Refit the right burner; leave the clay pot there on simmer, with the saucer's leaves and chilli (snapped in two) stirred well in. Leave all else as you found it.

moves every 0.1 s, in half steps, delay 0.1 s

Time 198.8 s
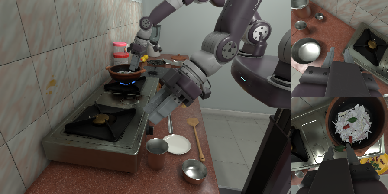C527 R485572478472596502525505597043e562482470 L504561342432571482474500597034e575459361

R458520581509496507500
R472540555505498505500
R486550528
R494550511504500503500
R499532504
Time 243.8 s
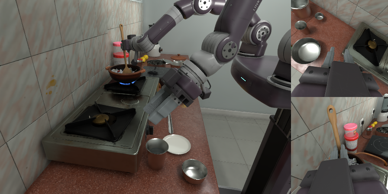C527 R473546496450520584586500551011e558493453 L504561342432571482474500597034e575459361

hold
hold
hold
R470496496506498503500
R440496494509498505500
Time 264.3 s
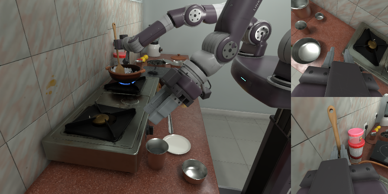C527 R461545507449514585586500552011e552504459 L504561342432571482474500597034e576459361

hold
hold
hold
hold
hold
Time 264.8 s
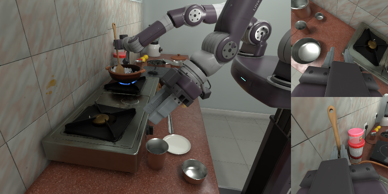C527 R461545507449514585586500552011e552504459 L504561342432571482474500597034e576459361

R504498503
hold
hold
hold
hold
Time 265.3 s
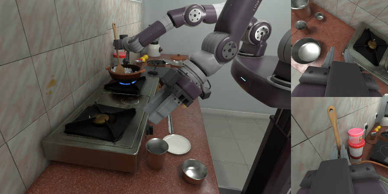C527 R461545507449514585586500552011e552504459 L504561342432571482474500597034e576459361

hold
hold
hold
hold
hold
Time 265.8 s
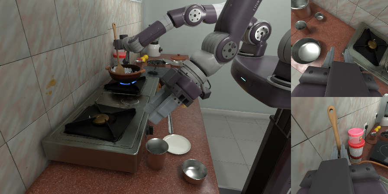C527 R461545507449514585586500552011e552504459 L504561342432571482474500597034e576459361

hold
hold
hold
hold
hold
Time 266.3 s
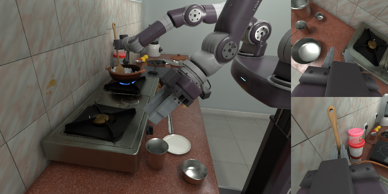C527 R461545507449514585586500552011e552504459 L504561342432571482474500597034e576459361

hold
hold
hold
hold
hold
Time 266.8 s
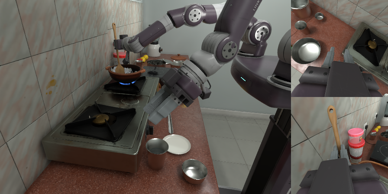C527 R461545507449514585586500552011e552504459 L504561342432571482474500597034e576459361

hold
R532498519500502500500
R560500533
R572498520
R569498496
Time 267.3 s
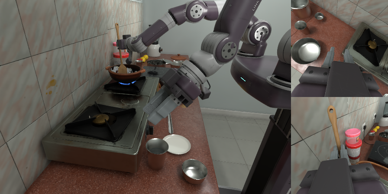C527 R467546510449514585586500552011e555499461 L504562342432571482474500597034e575459361

R551498469500496498500
R523500449500488498500
R493502438500476498500
R468502437500466498500
R449498444498460500500
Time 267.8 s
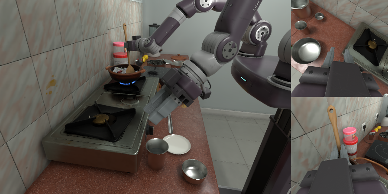C527 R476545502443513581582500558011e561490458 L504561342432571482474500597034e575459361

R439496457498460500500
R440496481500458500500
R447496503500458502500
R464496523500458502500
R483496536500458500500
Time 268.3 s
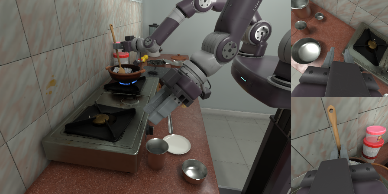C527 R460546492416514553554499584011e561491461 L504561342432571482474500597034e575459361

R502496541500460500500
R517496539500460500500
R526498528502460500500
R533498513502460500500
R533498493500460500500
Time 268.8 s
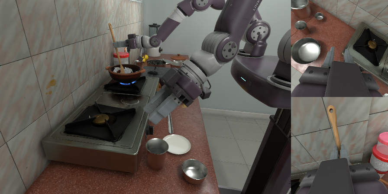C527 R460546500403514519519500598011e566489477 L504561342432571482474500597034e576459361

R531498478500458500500
R525498465500458500500
R515494462500464500500
R503476476500490500500
R493452495500516500500
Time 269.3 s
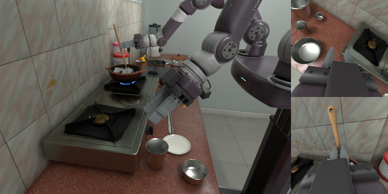C527 R467545493402514483483500599011e569487485 L504561342432571482474500597034e575459361

R489432505500532500500
R491422509500538502500
R494424511500540500500
R499438510500536500500
R501464506500524500500
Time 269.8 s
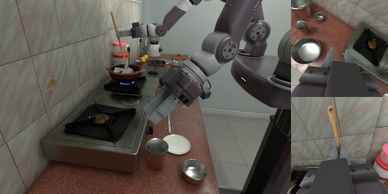C527 R464531494401514505505500600011e574477476 L504561342432571482474500597034e575459361

hold
hold
hold
R504496501
hold
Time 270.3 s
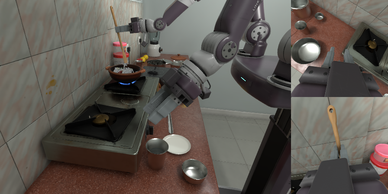C527 R463525496403514520520499598011e575475473 L504561342432571482474500597034e575459361

hold
hold
hold
hold
hold
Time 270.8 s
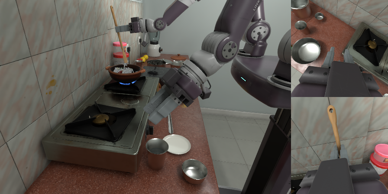C527 R464525496403514520520499598011e575475473 L504561342432571482474500597034e575459361

hold
hold
hold
hold
hold
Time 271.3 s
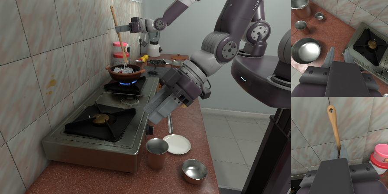C527 R464525496403514520520499598011e575475473 L504561342432571482474500597034e575459361

hold
hold
hold
hold
hold
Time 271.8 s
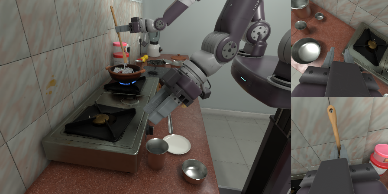C527 R464525496403514520520499598011e575475473 L504561342432571482474500597034e575459361

hold
hold
hold
hold
hold
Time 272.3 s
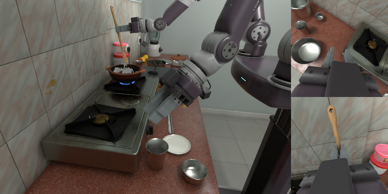C527 R464525496403514520520499598011e575475473 L504561342432571482474500597034e575459361

hold
hold
hold
hold
hold
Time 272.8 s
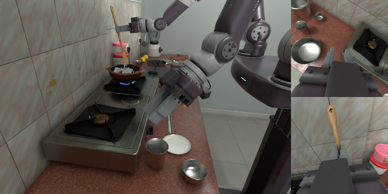C527 R464525496403514520520499598011e575475473 L504561342432571482474500597034e575459361

hold
hold
hold
hold
hold
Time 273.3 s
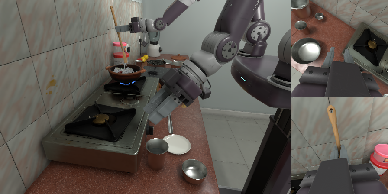C527 R464525496403514520520499598011e575475473 L504561342432571482474500597034e575459361

hold
hold
hold
hold
hold
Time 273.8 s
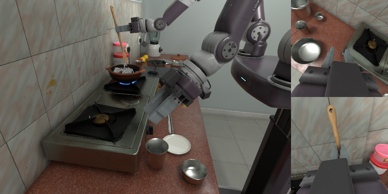C527 R464525496403514520520499598011e575475473 L504561342432571482474500597034e575459361

hold
hold
hold
hold
hold
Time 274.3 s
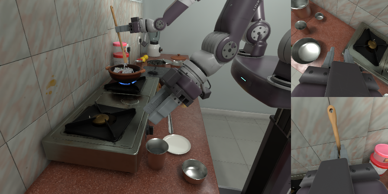C527 R464525496403514520520499598011e575475473 L504561342432571482474500597034e575459361

hold
hold
hold
hold
hold
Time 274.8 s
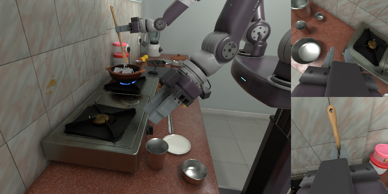C527 R464525496403514520520499598011e575475473 L504561342432571482474500597034e575459361

hold
hold
hold
hold
hold
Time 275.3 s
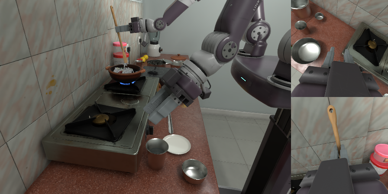C527 R464525496403514520520499598011e575475473 L504561342432571482474500597034e575459361

hold
hold
hold
hold
hold
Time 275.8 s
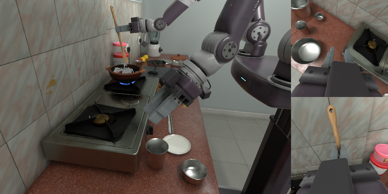C527 R464525496403514520520499598011e575475473 L504561342432571482474500597034e575459361

hold
hold
hold
hold
hold
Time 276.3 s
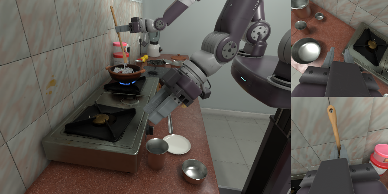C527 R464525496403514520520499598011e575475473 L504561342432571482474500597034e575459361

hold
hold
hold
hold
hold
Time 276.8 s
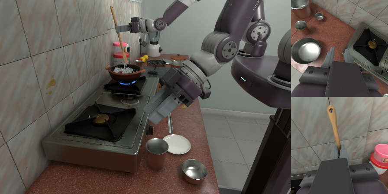C527 R464525496403514520520499598011e575475473 L504561342432571482474500597034e575459361

hold
hold
hold
hold
hold
